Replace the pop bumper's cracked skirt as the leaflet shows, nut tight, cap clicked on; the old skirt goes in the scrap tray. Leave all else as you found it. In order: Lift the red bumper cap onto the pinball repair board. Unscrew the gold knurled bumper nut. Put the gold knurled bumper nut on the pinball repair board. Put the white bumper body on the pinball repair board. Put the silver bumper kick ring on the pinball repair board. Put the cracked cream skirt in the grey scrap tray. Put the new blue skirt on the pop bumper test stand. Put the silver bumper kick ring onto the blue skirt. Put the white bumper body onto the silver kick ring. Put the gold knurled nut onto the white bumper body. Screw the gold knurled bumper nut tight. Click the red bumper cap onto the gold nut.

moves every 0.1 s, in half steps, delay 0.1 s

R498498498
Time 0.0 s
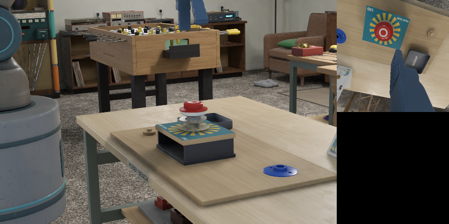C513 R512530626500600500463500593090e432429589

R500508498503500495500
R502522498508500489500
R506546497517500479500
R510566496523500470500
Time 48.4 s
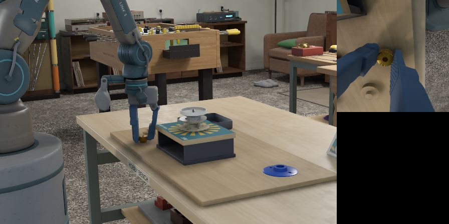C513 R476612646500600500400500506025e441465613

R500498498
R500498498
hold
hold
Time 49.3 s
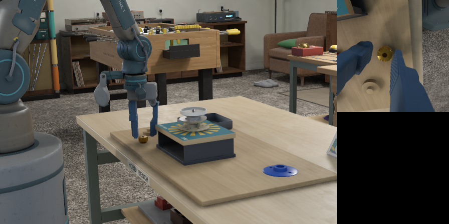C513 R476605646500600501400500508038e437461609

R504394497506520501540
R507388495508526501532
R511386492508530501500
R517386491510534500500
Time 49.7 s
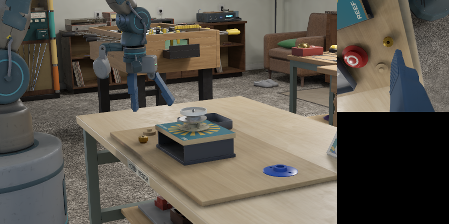C513 R477582646500600506403499525090e424452596

R526388488510536500500
R536394482512538498500
R554408473512540498500
R569420464512540496500
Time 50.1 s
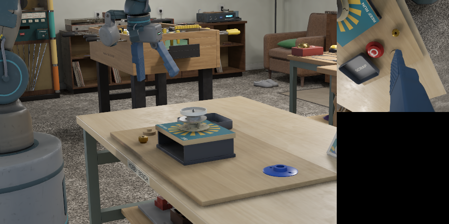C513 R485561642504599514413496550090e415449586

R582430458512540496500
R584436456509540494500
R578448457509536492500
R569466462507532493500
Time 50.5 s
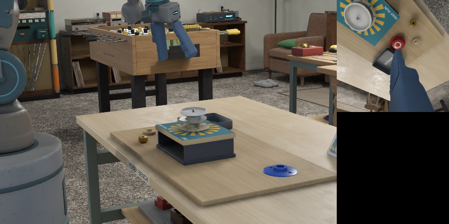C513 R502548634512597520430494571090e415448582

R558504468507530493500
R546544474505528493500
R532580483505528493500
R522598488505530493500
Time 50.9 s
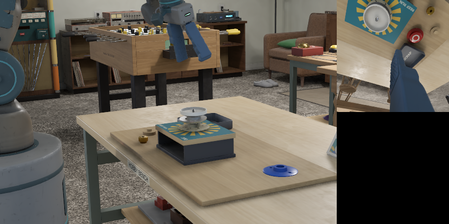C513 R512553629519596521444493583090e419449582

R511606492505528491500
R505602495505522491500
R500578498503516493500
R498554498501510496500
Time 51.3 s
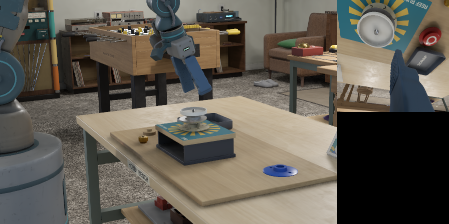C513 R515575627527594520461492592090e430452587

R496524499
R496508499
hold
hold
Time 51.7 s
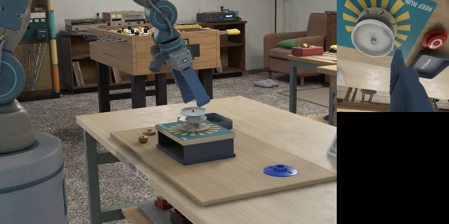C513 R514579627529594520462492592090e432453588

hold
hold
R496498501
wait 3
R498504498
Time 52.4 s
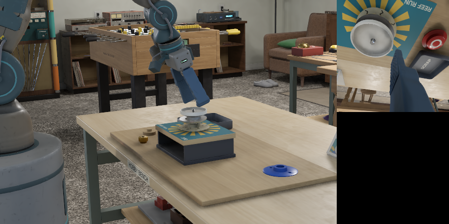C513 R514579628529594520462492592090e432453588

R496512499
R498522498
R498526498
R499524496
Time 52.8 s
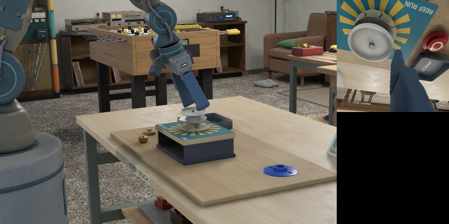C513 R514583627528594520462492592090e434454589

R499516496
R499506496
hold
hold
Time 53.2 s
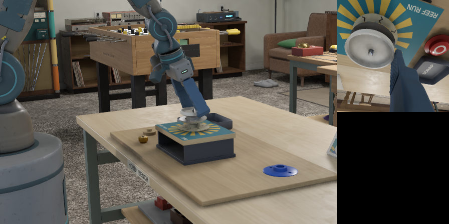C513 R514586627528594520462492592090e436455589

R498498500500500500460
R498498500500500500460
R498498500500500500460
hold
R500498498500500500460
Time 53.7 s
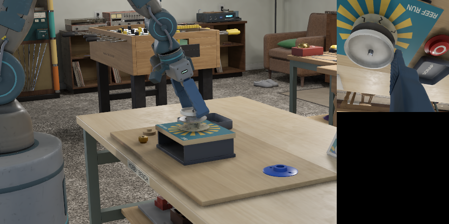C513 R514586627528594520462492592071e436455589

R498498498500500500490
R498496500502500500490
R498496500502500500490
hold
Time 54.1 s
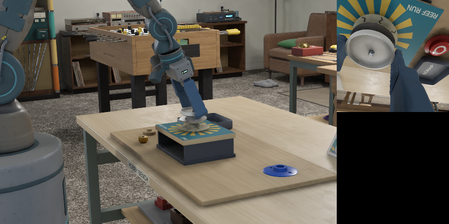C513 R514586627528594520462492592071e436455589

hold
hold
hold
R498480500
R498460500
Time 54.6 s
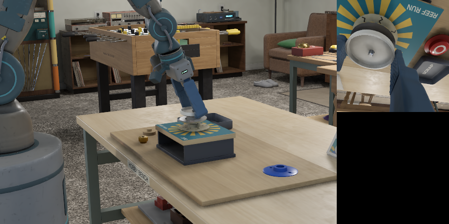C513 R514585627528594520462491592071e435455589

R498436500
R502428502500502500500
R516436510500506500500
R532460521500508500500
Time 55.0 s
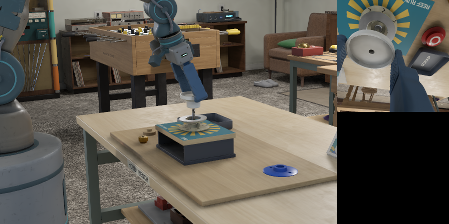C513 R515572628529594520464491593071e428452586

R552502536498512500500
R569534548498518500500
R575558553500522498500
R573566551500524498500
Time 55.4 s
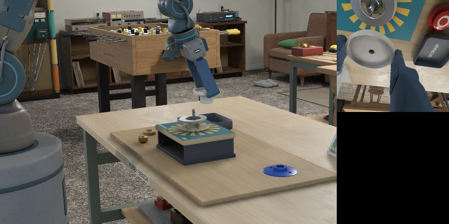C513 R529577637530594515475492597071e441458594

R569572548500524498500
R568574546500524498500
R564578544502522498500
R555576540502518498500
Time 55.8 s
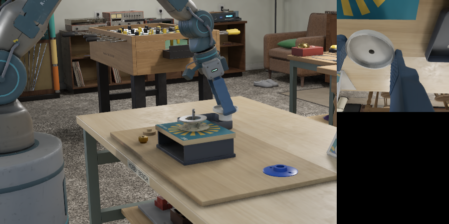C513 R543593647531594509492493599071e457472605

R537564526501512496500
R520544513499508496500
R507520503
R500504500
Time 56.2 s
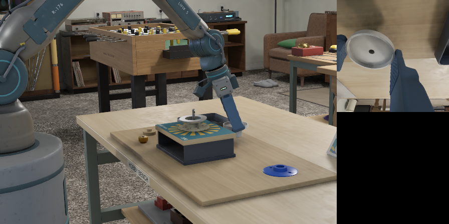C513 R549604651533594507499493600071e464480611

R498498498
hold
hold
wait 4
R499502496
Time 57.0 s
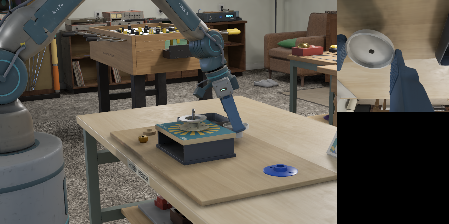C513 R549604651533594507499493600071e464480611

R499508496
R500512498
R498512500
hold
